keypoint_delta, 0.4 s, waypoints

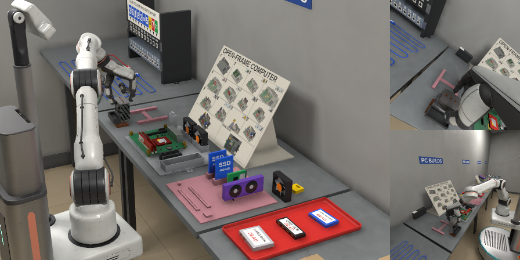R -314 977 2413, -1 100 0, 91 1 42, 37, tips 21 26 177, 22 107 178, 9 62 105, -14 57 94, -30 55 85. Base. Camera 1888, 0 42 91, 100 0 0

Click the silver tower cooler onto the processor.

R500511500496501500504500503t500500500i500500500m500500500r500500500l500500500 B500500500
